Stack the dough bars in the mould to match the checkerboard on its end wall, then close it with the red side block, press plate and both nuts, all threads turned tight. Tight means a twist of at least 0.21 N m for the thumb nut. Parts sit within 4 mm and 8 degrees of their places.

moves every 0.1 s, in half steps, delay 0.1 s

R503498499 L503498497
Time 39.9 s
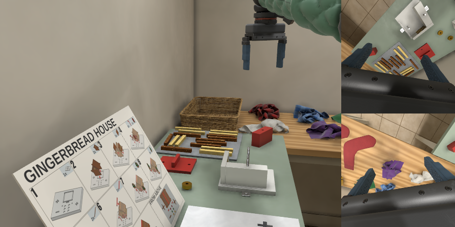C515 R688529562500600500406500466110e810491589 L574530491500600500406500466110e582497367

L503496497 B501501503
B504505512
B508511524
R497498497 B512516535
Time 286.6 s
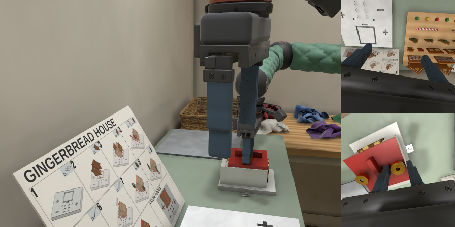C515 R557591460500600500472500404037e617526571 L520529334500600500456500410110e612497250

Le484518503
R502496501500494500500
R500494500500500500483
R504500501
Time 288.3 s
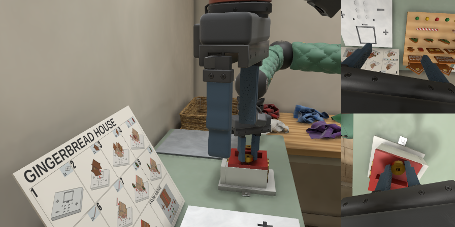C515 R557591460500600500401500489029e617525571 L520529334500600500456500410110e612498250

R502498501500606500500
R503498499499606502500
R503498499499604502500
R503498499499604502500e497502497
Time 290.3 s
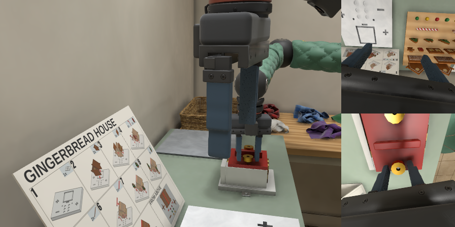C515 R557591460500600500599500489037e617523571 L520530334500600500456500410110e612497250

hold
hold
R504496501499472502500
R504496501499442502500
R502498501500414500500
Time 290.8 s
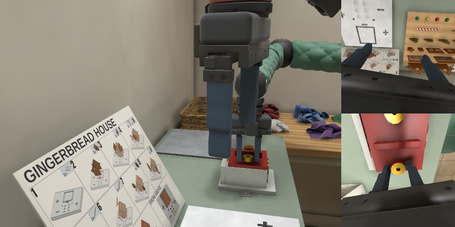C515 R557591460500600500600500501037e617523571 L520529334500600500456500410110e612497250

R502498501500398500500
R502496501500390500500
R504496501500388500500e494502494
R504496501500388500500 Le487512502
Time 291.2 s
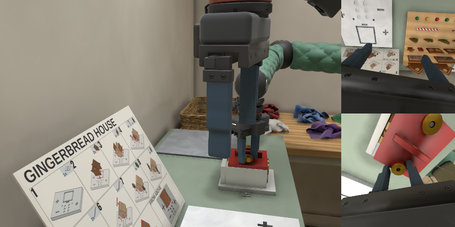C515 R557591460500600500574500567037e617524571 L520530334500600500456500410110e612497250

R502496501499388502500
R502500501499390502500e496504494
R502496501500388500500
R504496501500388500500
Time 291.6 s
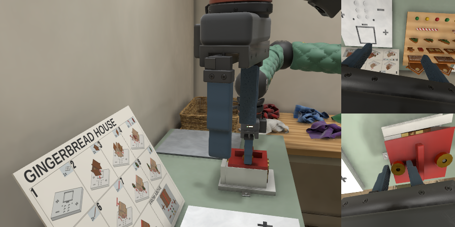C515 R557591460500600500504500600037e617524571 L520529334500600500456500410110e612498250

R504496501500386500500
R502498501499388502500
R502498501499390502500
R502498501500390500500e492500491
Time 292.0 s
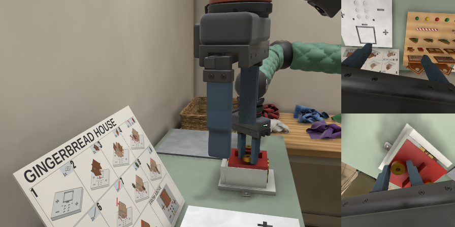C515 R557591460500600500431500572037e617525571 L520529334500600500456500410110e612498250

R504496501500386500500
R503496499500388500500
R504498501500388500500
R502498501500388500500
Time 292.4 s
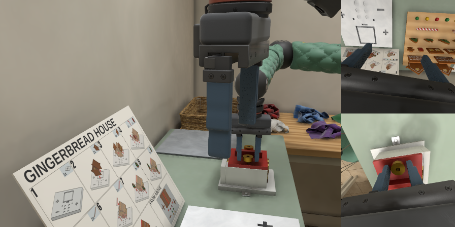C515 R557591460500600500400500501037e617525571 L520529334500600500456500410110e612498250

R502498501500386500500e492502491
R502498501500390500500
R504496501499390502500
R504496501499388502500
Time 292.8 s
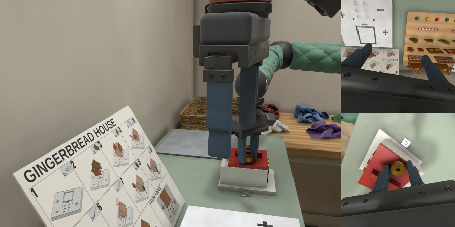C515 R557591460500600500430500429037e617525571 L520529334500600500456500410110e612498250

R504496501500388500500
R502498501500388500500e491500489
R502498501500390500500
R502496501500388500500
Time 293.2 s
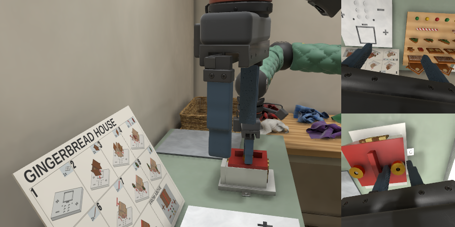C515 R557591460500600500502500400037e617525571 L520529334500600500456500410110e612498250

R504496501502390501500
R504498501502406501500
R504498501500424500500
R502498501500456500500
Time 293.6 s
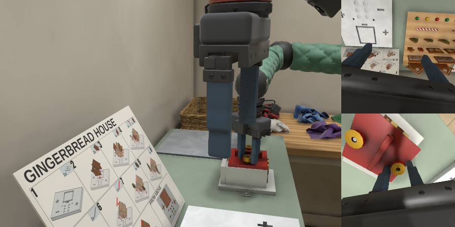C515 R557591460500600500568500427037e617526571 L520529334500600500456500410110e612498250

hold
R502498501500498500500
R504496501500500500483
hold
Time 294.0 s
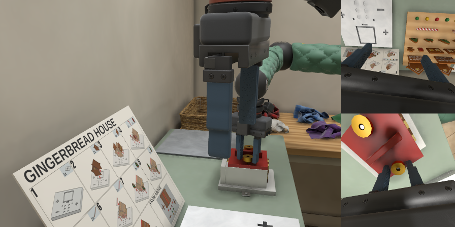C515 R557591460500600500577500436037e617526571 L520529334500600500456500410110e612498250

hold
R502498501
hold
hold
R502498501499528502500e496498494
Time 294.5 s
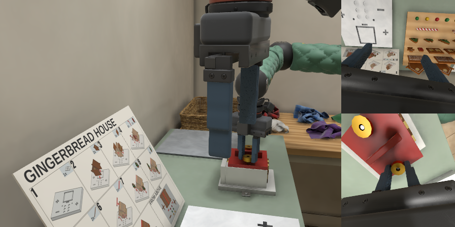C515 R557591460500600500577500436029e617526571 L520529334500600500456500410110e612498250

R502498501499558502500
R502498501500586500500
R502498501500604500500
R502498501499612502500
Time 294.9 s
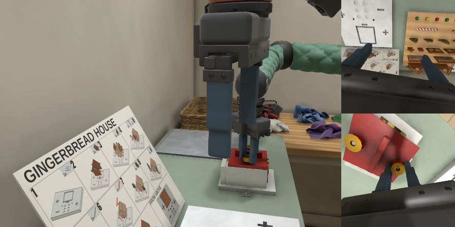C515 R557591460500600500533500405029e617525571 L520529334500600500456500410110e612498250

R502498501499612502500
R502498501500610500500e494502494
R502498501498612499500
R502498501499614502500
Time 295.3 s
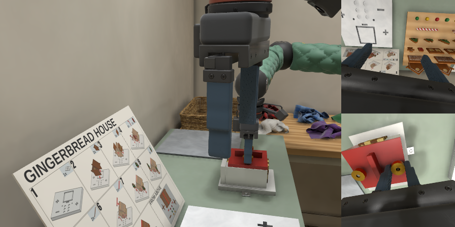C515 R557591460500600500455500411029e617525571 L520529334500600500456500410110e612498250

R502498501499614502500
R502498501499612502500e496500494
R502498501500612500500
R502498501500612500500
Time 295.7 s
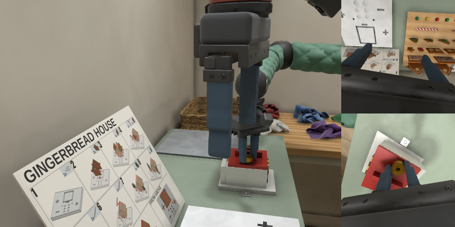C515 R557591460500600500404500471029e617525571 L520530334500600500456500410110e612499250

R502498501499612502500
R502498501499612502500
R502498501499610502500e492502491
R502498501499610502500
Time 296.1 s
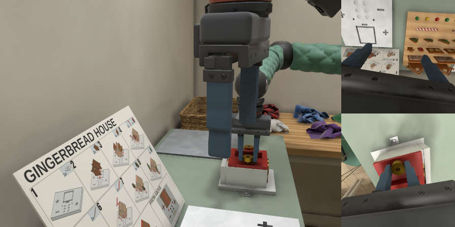C515 R557591460500600500412500548029e617525571 L520530334500600500456500410110e612498250

R502498501499612502500
R502498501500612500500e492502491
R502498501500612500500 Le486514504
R502498501500614500500
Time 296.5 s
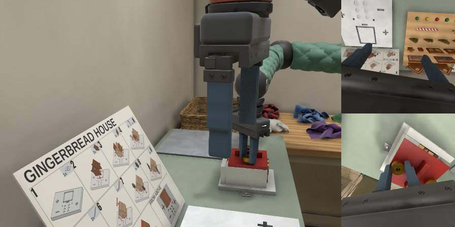C515 R557591460500600500473500596029e617524571 L520529334500600500456500410110e612496250

R502498501499612502500e496500494
R502498501499614502500
R502498501500614500500
R502498501500612500500
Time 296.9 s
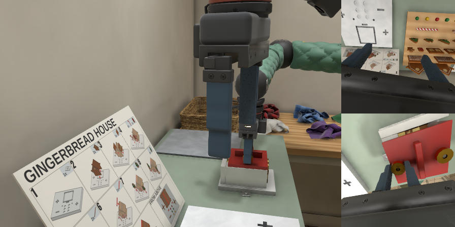C515 R557591460500600500551500586029e617524571 L520529334500600500456500410110e612497250

R502498501500612500500
R502498501500614500500
R502498501500610500500e492500491
R502498501500596500500
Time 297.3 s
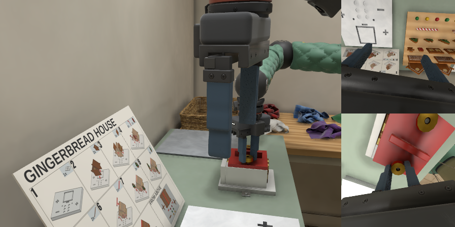C515 R557591460500600500597500525029e617524571 L520529334500600500456500410110e612497250

R502498501500576500510
R502498501500546500508
hold
hold
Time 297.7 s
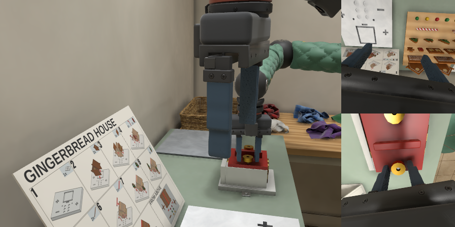C515 R557591460500600500599500489037e617524571 L520530334500600500456500410110e612497250

hold
hold
R504496501500472500500
R502498501500442500500
R502498501500414500500
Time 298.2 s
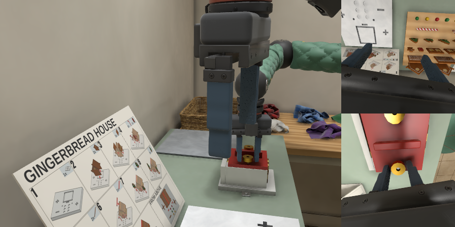C515 R557591460500600500600500502037e617524571 L520529334500600500456500410110e612497250

R502498501499400502500e496500494
R504496501499390502500
R504496501500388500500
R502496501500386500500
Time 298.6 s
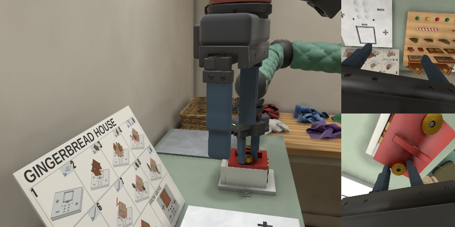C515 R557591460500600500574500567037e617524571 L520530334500600500456500410110e612498250

R502498501500388500500
R502498501499386502500e492504491
R502496501499390502500 Le487510502
R504496501500386500500
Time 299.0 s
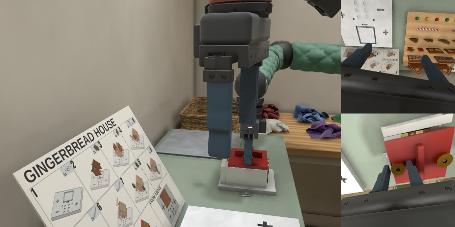C515 R557591460500600500503500600037e617524571 L520529334500600500456500410110e612496250

R506500502500388500500
R502496501500388500500e492500491
R502498501500386500500
R503496499499388502500
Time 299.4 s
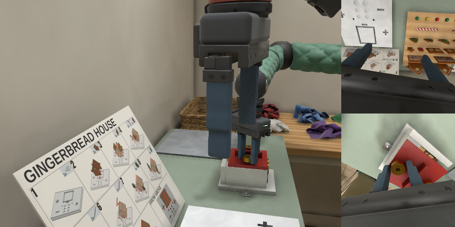C515 R557591460500600500431500572037e617524571 L520529334500600500456500410110e612497250

R504498499499386502500
R504498501500390500500
R502498501500388500500
R502496501500390500500e492502491
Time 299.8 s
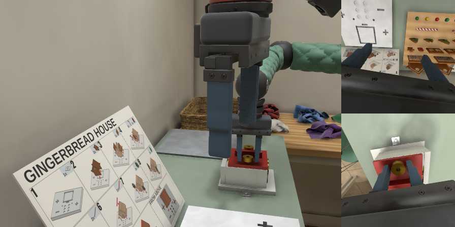C515 R557591460500600500400500500037e617526571 L520529334500600500456500410110e612497250

R502496501500390500500 Le484516503
R504496501500386500500
R504500501500388500500e496502494
R502496501500390500500 Le486508504
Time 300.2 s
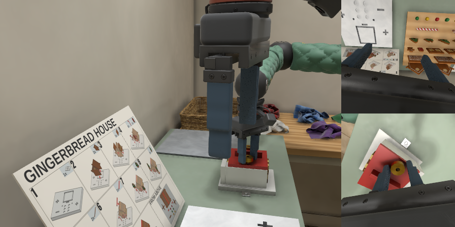C515 R557591460500600500430500429037e617525571 L520530334500600500456500410110e612498250

R502498501500388500500
R502494501499388502500
R504500501499388502500
R502496501502390501500
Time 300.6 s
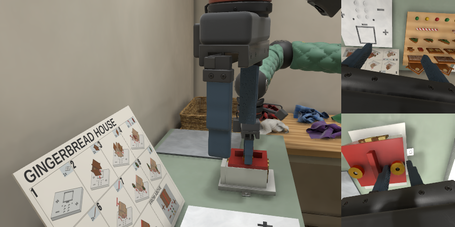C515 R557591460500600500502500400037e617525571 L520530334500600500456500410110e612497250

R502498501502390501500
R502496501500404500500
R504498501500424500500
R504496501500456500500
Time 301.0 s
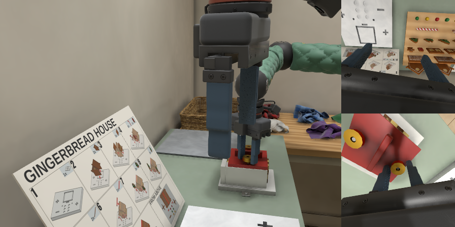C515 R557591460500600500568500426037e617526571 L520530334500600500456500410110e612497250

R504498501500482500500
hold
R502498501500500500483
hold
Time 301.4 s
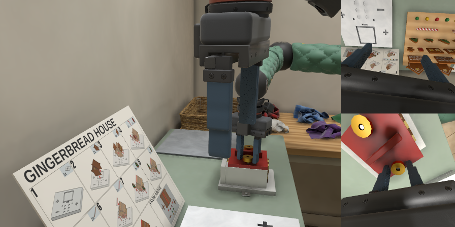C515 R557591460500600500577500436037e617526571 L520529334500600500456500410110e612497250

hold
hold
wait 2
R504498501500528500500
R504498501500560500500e492498491
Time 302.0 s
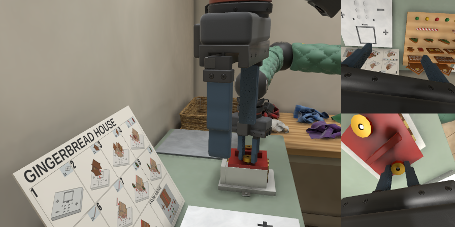C515 R557591460500600500576500435028e617526571 L520529334500600500456500410110e612497250

R504498501500586500500 Le487512502
R502498501500600500500
R502498501500608500490e497504497
R502498501499612502500 Le486508504
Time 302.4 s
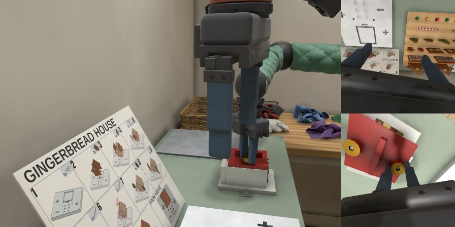C515 R557591460500600500523500403027e617525571 L520530334500600500456500410110e612498250

R502498501499612502500
R502498501500614500500
R502498501500612500500
R503498499499612502500
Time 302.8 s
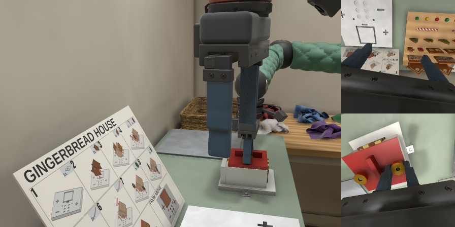C515 R557591460500600500446500416027e617525571 L520529334500600500456500410110e612497250

R503498499499612502500
R503498499500614500500
R503498499500614500500
R503498499499612502500e492502491
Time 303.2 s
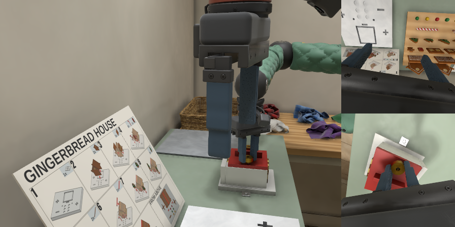C515 R557591460500600500402500480027e617525571 L520529334500600500456500410110e612497250

R503498499499614502500 Le486508504
R503498499500612500500e492500491
R503498499500614500500 Le484522503
R503498499499612502500
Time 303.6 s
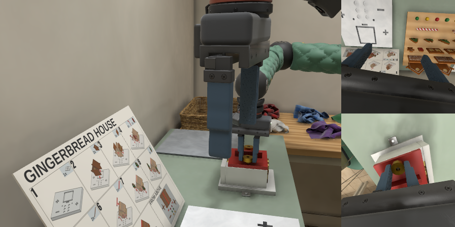C515 R557591460500600500418500557027e617525571 L520529334500600500456500410110e612497250

R503498499499612502500
R500498500499614502500e496498494
R500498500499612502500 Le487512502
R500498500500614500500
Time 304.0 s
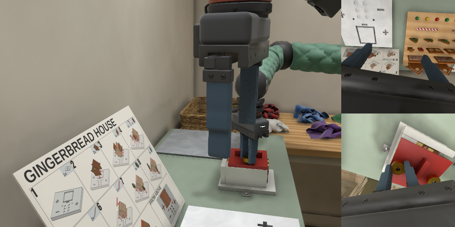C515 R557592460500600500483500599027e617524571 L520530334500600500456500410110e612499250

R500498500500614500500
R500498500499612502500
R502498501499610502500
R502498501500612500500
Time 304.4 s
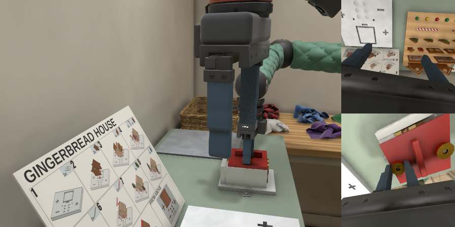C515 R557592460500600500559500581027e617524571 L520529334500600500456500410110e612498250

R502498501500614500500
R502498501500610500500
R502498501500594500500
R502498501500576500510
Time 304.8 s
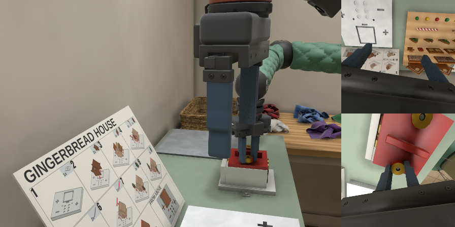C515 R557592460500600500599500516027e617525571 L520529334500600500456500410110e612498250

R502498501500544500500
R502498501500518500500
hold
hold
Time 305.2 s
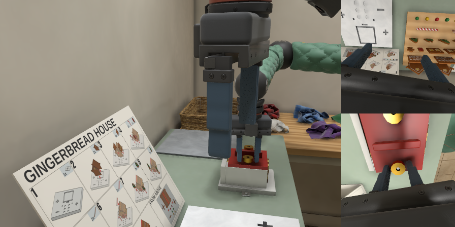C515 R557592460500600500599500488037e617525571 L520529334500600500456500410110e612498250

hold
R504496501500472500500
R504496501500442500500e492498491
R502498501500414500500 Le486508504
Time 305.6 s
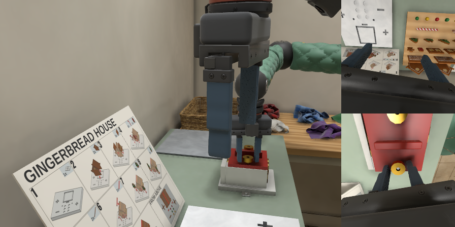C515 R557592460500600500600500507037e617525571 L520529334500600500456500410110e612497250

R502498501499396502500
R504500501500388500500
R502494501500388500500e492498491
R502496501500390500500
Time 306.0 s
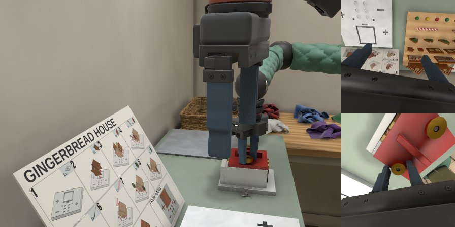C515 R557592460501600500568500574037e617525571 L520529334501600500456500410110e612497250

R502496501499386502500
R504498501499386502500
R504498501500388500500
R502498501500388500500e492502491
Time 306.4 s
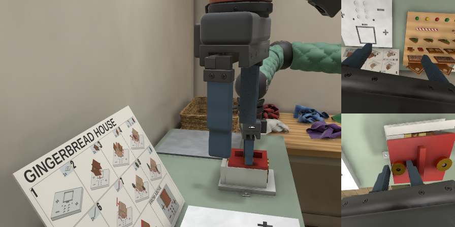C515 R557592460500600500494500600037e617525571 L520529334500600500456500410110e612497250

R502498501500388500500 Le484516503
R502496501499388502500
R504498501500388500500
R504496501500388500500
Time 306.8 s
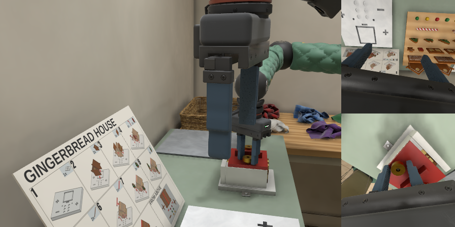C515 R557592460500600500423500564037e617525571 L520529334500600500456500410110e612497250

R504498501500390500500e492502491
R502496501500388500500 Le484514503
R502496501500386500500
R504500499500388500500e497506497
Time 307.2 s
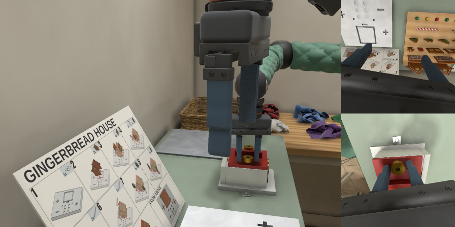C515 R557592460500600500400500490037e617526571 L520530334500600500456500410110e612498250

R502496501500388500500 Le486508504
R502498501500388500500
R502494501500386500500
R504500501500386500500
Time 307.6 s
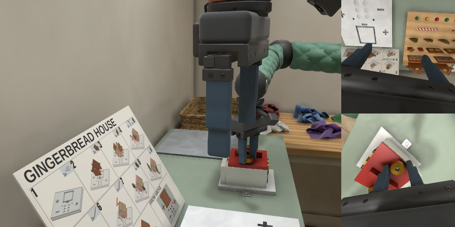C515 R557592460500600500438500421037e617525571 L520529334500600500456500410110e612497250

R502496501500390500500
R502498501500388500500
R504498501500386500500
R504498501500388500500e497502497
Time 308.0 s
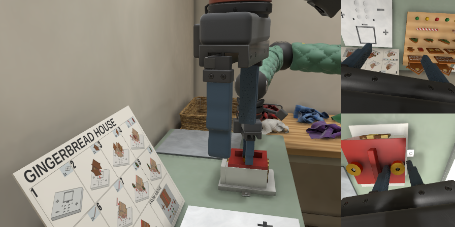C515 R557592460500600500513500401037e617526571 L520530334500600500456500410110e612498250

R504496501500390500500 Le486508504
R502496501500406500500
R502494501500424500500
R504500501500456500500
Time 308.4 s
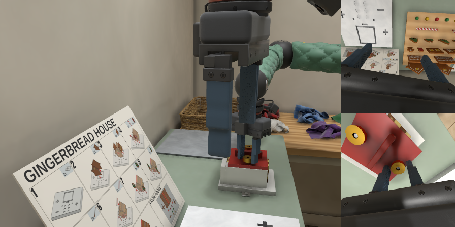C515 R557592460500600500572500431037e617525571 L520529334500600500456500410110e612497250

hold
hold
R502498501500500500483
hold
hold
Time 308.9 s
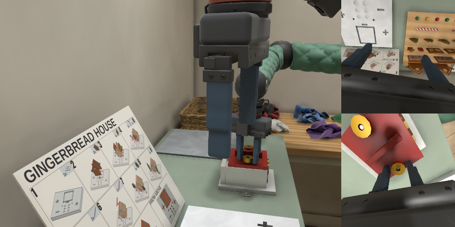C515 R557592460500600500577500436037e617525571 L520529334500600500456500410110e612497250

hold
hold
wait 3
R502496501499528502500
R502496501499558502500
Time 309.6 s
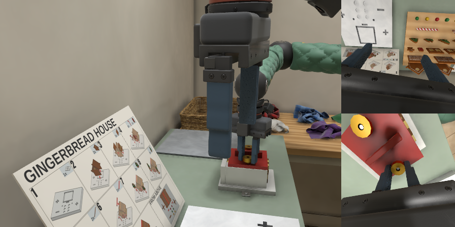C515 R557592460500600500576500435028e617525571 L520529334500600500456500410110e612497250

R502496501500586500500
R502496501500602500500
R502496501500610500500
R504496501499612502500e496498494
